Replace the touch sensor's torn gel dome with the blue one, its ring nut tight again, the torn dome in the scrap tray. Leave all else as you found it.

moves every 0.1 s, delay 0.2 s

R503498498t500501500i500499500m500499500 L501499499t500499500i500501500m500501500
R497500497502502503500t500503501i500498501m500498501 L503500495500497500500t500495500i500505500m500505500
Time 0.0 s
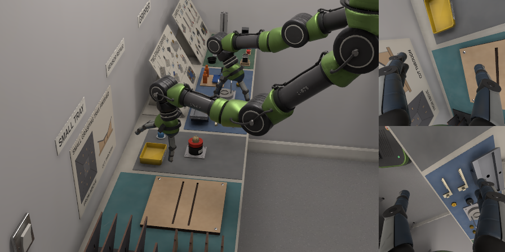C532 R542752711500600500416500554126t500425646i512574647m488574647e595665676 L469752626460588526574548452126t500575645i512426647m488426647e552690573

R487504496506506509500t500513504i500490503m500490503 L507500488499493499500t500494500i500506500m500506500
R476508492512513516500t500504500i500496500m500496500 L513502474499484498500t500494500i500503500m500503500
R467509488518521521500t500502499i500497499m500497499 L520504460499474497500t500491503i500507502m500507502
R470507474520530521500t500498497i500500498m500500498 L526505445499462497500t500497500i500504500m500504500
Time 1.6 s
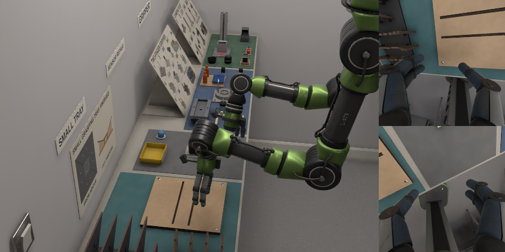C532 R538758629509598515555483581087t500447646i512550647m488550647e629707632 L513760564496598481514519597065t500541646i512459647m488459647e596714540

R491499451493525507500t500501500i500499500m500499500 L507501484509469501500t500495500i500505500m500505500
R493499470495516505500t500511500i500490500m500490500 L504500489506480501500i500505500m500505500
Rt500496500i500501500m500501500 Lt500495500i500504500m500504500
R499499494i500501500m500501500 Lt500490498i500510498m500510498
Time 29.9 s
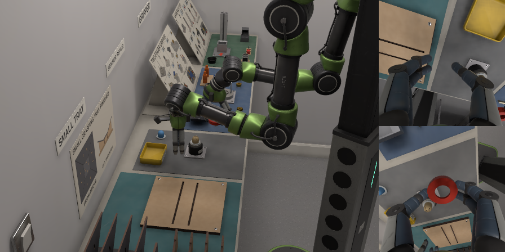C532 R530761689504600498592495460047t500468645i512532646m488531646e629714680 L492761643500600492502508600037t500527645i512473647m488473647e569714592

R545499533501514499500 L533505567501517500500
R528500520501509499500 L526505551501513500500
R514500509 L516503531
L509502516501504499500
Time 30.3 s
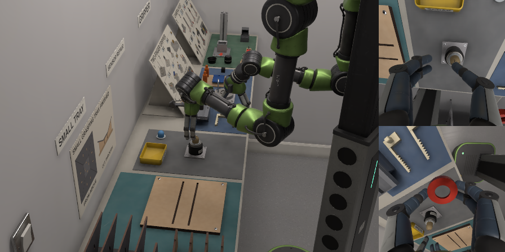C532 R546761701503600497583495444047t500468645i512532646m488531646e643714678 L503763666498600492521508597038t500528645i512473647m488473647e564714596

hold
L502499501
hold
hold
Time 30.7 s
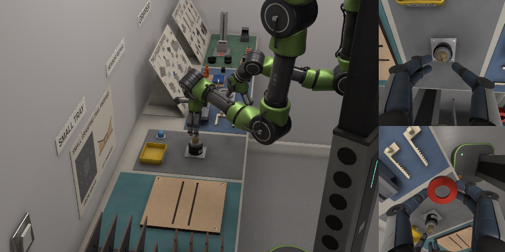C532 R547761702504600497582495443047t500468645i512532646m488531646e644714678 L505763670499600493525507597038t500528645i512473647m488473647e563714597

hold
hold
L500500499
R500499499
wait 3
L500504499
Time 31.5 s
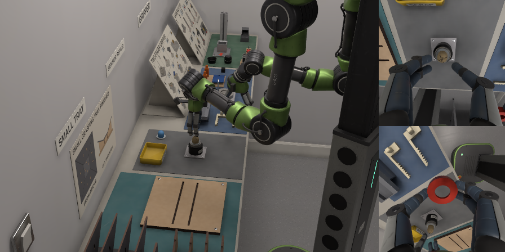C532 R547761702504600498582495443047t500468645i512532646m488531646e644714678 L504763670499600493525507597038t500528645i512473647m488473647e563714597

L501509499
L501517499
L501522499
L501525499
L500522500
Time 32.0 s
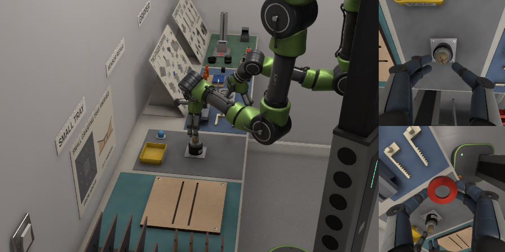C532 R547761702504600498582495443047t500468645i512532646m488531646e644714678 L504766670499600493525507597038t500528645i512473647m488473647e563714597

L501516500
hold
hold
Lt500496500i500505499m500505499
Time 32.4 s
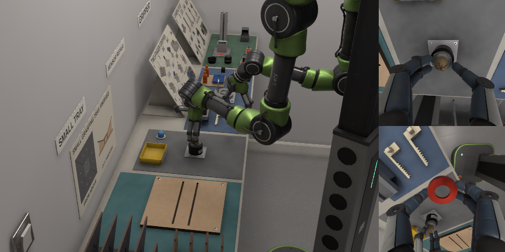C532 R547761702504600498582495443047t500468645i512532646m488531646e644714678 L504773670499600493525507597038t500528645i512473647m488473647e563714597

L501500499t500488500i500513499m500513499
hold
Lt500498500i500502500m500502500
Lt500495498i500503499m500504499
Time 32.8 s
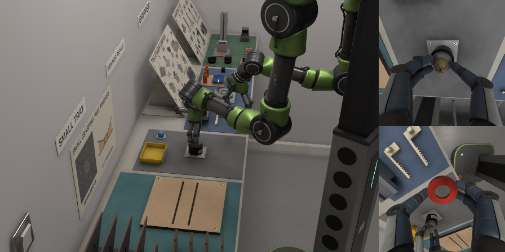C532 R547761702504600498582495443047t500468645i512532646m488531646e644714678 L504774670499600493525507597024t500521645i512480647m488480647e564714597

Li500503499
Lt500493497i500506498m500506498
Lt500493498i500506498m500506498
Rt500524493i500479494 Lt500493498i500506498m500507498
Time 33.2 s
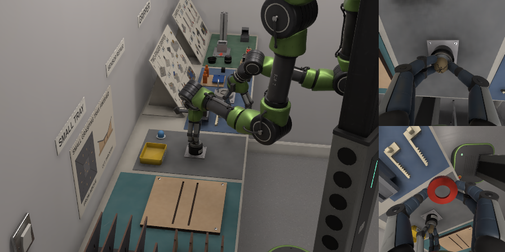C532 R547761702504600498582495443047t500468645i512532646m488531646e644714678 L504774669499600493525507597018t500518645i512483646m488483646e564714597

Lt500492498i500506498
Lt500492497i500507498m500508498
Lt500491497
hold
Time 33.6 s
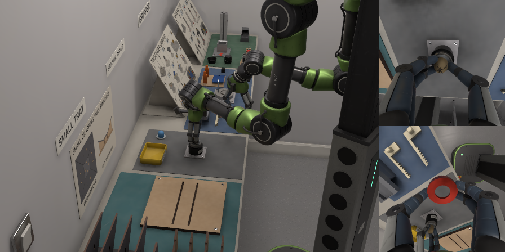C532 R547761702504600498582495443047t500468645i512532646m488531646e644714678 L504774669499600493525507597017t500518645i512484646m488483646e564714597

hold
L500496500
L500492499
L497487499
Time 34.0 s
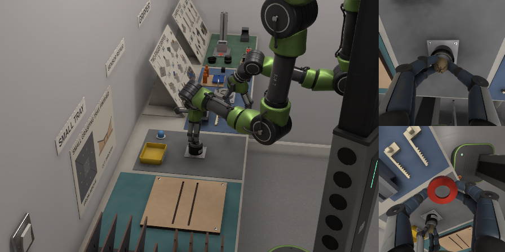C532 R547761702504600498582495443047t500468645i512532646m488531646e644714678 L504774669499600493525507597017t500517645i512484646m488484646e564714597

L491482498
L473480495500497500500
L452481492500495500500
L431488489500493500500
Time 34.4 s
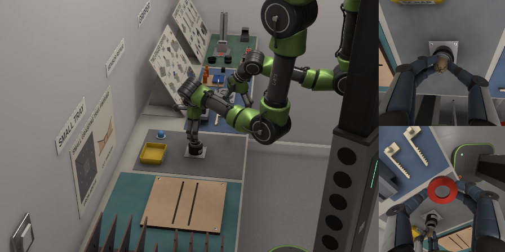C532 R547761702504600498582495443047t500468645i512532646m488531646e644714678 L502769669499600493524507597017t500517645i512484646m488484646e562714598

R500500500 L417497487500492500500
L415506486500491500500
L422511486500492501500
L443513489500494501500
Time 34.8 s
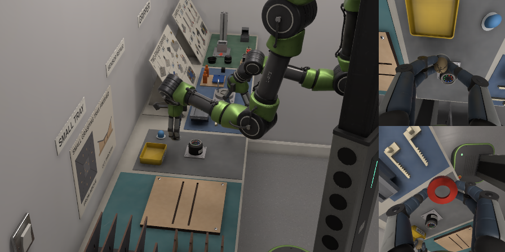C532 R547761702504600498582495443047t500468645i512532646m488531646e644714678 L479767666500600493516506598016t500517645i512484646m488484646e549711605

L465511492
L484507496
L494503498
hold
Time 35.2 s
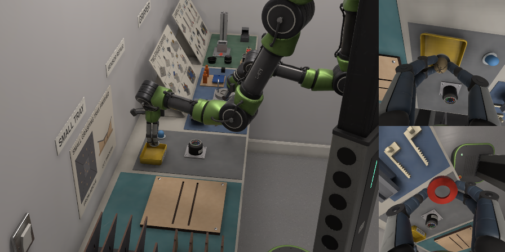C532 R547761702504600498582495443047t500468645i512532646m488531646e644714678 L464771663500600493511507599016t500517645i512484646m488484646e538708608

hold
hold
L500505501
L501511501
L501520501
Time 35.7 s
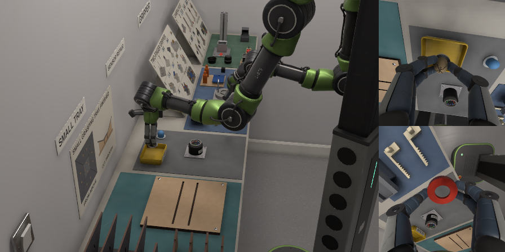C532 R547761702504600498582495443047t500468645i512532646m488531646e644714678 L463772663500600493511507599016t500517645i512484646m488484646e538708609

L501527500
L501529500i500507498m500509497
L501527500t500494498i500505498m500507497
L501519499t500498499i500502499m500502499
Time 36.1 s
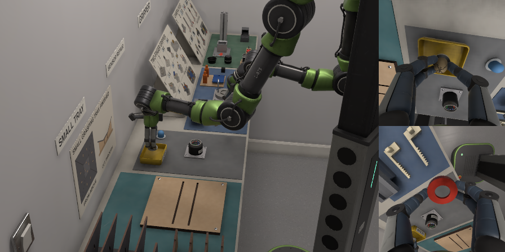C532 R547761702504600498582495443047t500468645i512532646m488531646e644714678 L463778663500600493511507599016t500517645i512484646m488484646e536707609

Lt500501500i500499500m500499500
Lt500502500i500498500m500498500
Lt500503500i500496500m500496500
Lt500504500i500495500m500495500
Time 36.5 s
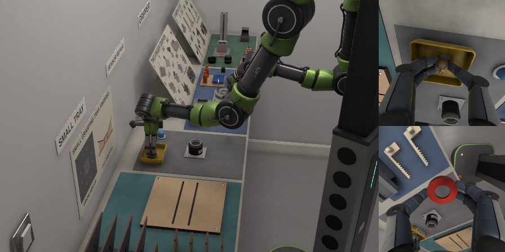C532 R547761702504600498582495443047t500468645i512532646m488531646e644714678 L463784663500600493511507599019t500519645i512483646m488483646e536707610

Lt500505500i500495500m500494500
Li500496500m500496500
hold
L501499500
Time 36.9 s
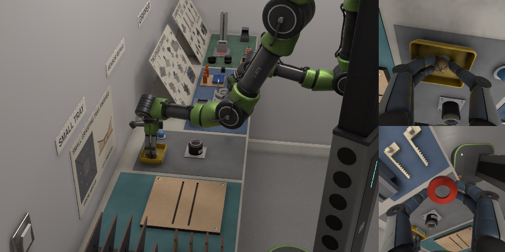C532 R547761702504600498582495443047t500468645i512532646m488531646e644714678 L463784663500600493511507599029t500524645i512478646m488477646e536707610

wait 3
Rt500524494m500480494 L501493500
L501486500t500502500i500498500m500498500
L502476503
L503469508t500503500i500497500m500497500
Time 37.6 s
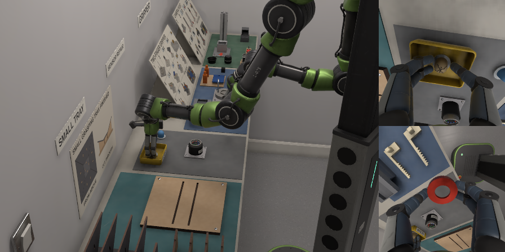C532 R547761702504600498582495443047t500467645i512532646m488531646e644714678 L463783663500600493511507599032t500525645i512476646m488476646e536707610

L505465524500501500500
L508466542500502500500
L510475561500504500500
L512485573500505500500
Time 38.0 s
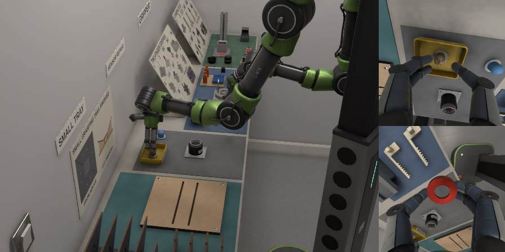C532 R547761702504600498582495443047t500467645i512532646m488530646e644714678 L464774667499600494512507599038t500528645i512474646m488473646e536707611

L512495574500505500500
L512500569500504500500
L510503550500503500500
L507503532
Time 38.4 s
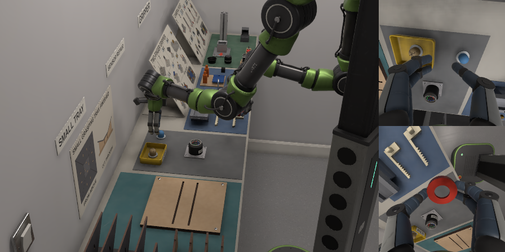C532 R547761702504600498582495443047t500467645i512532646m488530646e644714678 L466770688499600493516507598038t500528645i512473646m488473646e531701623

hold
hold
hold
hold
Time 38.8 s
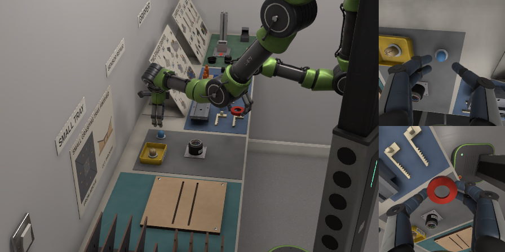C532 R547761702504600498582495443047t500467645i512532646m488530646e644714678 L468771699499600493518508598038t500528645i512473646m488473646e529698628

hold
L502505497
L503512495
L504523494
